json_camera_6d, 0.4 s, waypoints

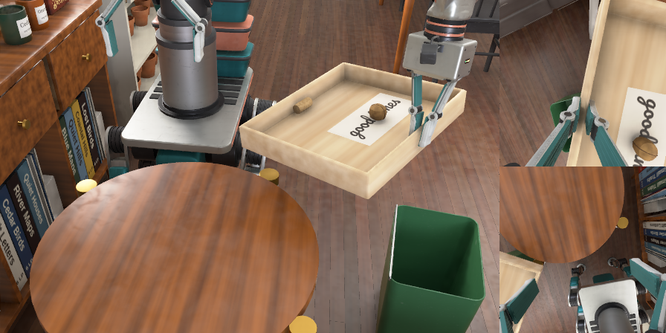R -167 -194 876, 0 80 60, -99 -9 11, 144. L 313 -58 909, -6 89 45, -72 -35 60, 10. Camera 648, 0 -80 -60
{"right": {"position": [-0.167, -0.194, 0.876], "rotation": [-0.139, 0.597, -0.790, -0.990, -0.086, 0.110], "gripper": 0.144}, "left": {"position": [0.313, -0.058, 0.909], "rotation": [-0.692, 0.284, -0.663, -0.719, -0.349, 0.601], "gripper": 0.010}}

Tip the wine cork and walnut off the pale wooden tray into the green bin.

{"right": {"position": [-0.167, -0.195, 0.876], "rotation": [-0.139, 0.597, -0.790, -0.990, -0.086, 0.109], "gripper": 0.144}, "left": {"position": [0.387, -0.053, 0.948], "rotation": [-0.828, 0.369, -0.423, -0.531, -0.268, 0.804], "gripper": 0.000}}
